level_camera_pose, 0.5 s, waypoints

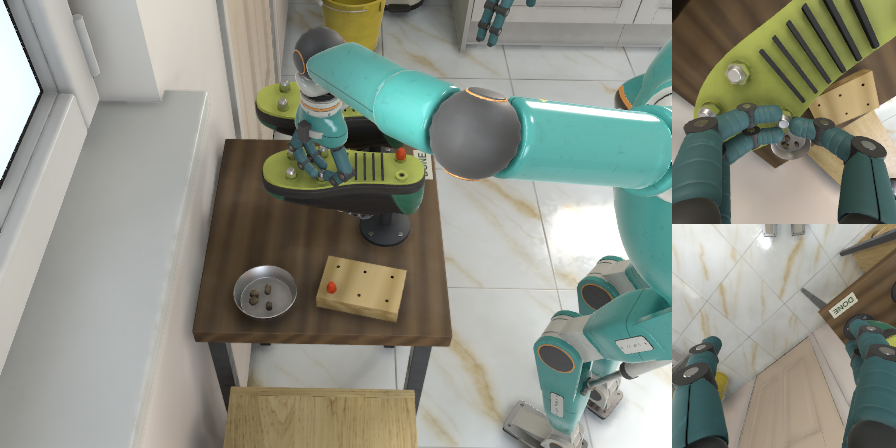R 313 712 1064, 0 100 0, -65 0 -76, 126, tips 0 -75 146, 12 74 147, -12 74 147. L -18 807 766, 0 100 0, 71 0 -70, 5, tips 0 13 130, 12 -10 131, -12 -8 131. Base. Camera 971, 0 77 64, 100 -1 0
R578678516500600500435500424126t500500500i500500500m500500500 L496702442500600500571500430005t500500500i500500500m500500500 B500500500

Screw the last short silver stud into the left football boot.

L496702442500600500573500432012t500504500i500496500m500496500
